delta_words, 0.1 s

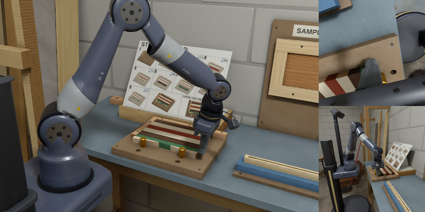R 151 531 937, -11 99 6, -46 0 -89, 0. Base. Camera 601, 1 38 93, 100 -2 0

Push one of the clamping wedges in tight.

R left 3 down 18 away 3 tipaway 0 B500500500
